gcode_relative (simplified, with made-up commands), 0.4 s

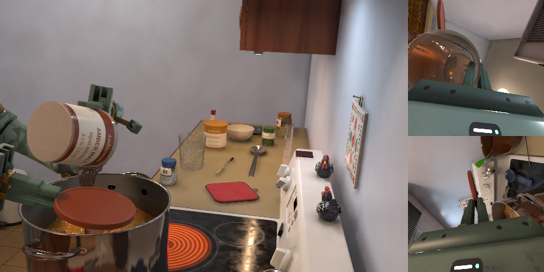R 577 -281 360, 95 20 -26, -26 -4 -97, 9. L 549 -67 450, 28 -93 24, 10 28 96, 8. Base. Camera 914 -835 635, -17 95 -27, 98 19 4

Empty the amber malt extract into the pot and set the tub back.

T1 G91 G1 X0.0 Y0.0 Z0.0 A0.0 B0.0 C0.0 S0.0
T2 G91 G1 X-0.1 Y12.6 Z3.4 A-6.0 B1.8 C-0.1 S0.0
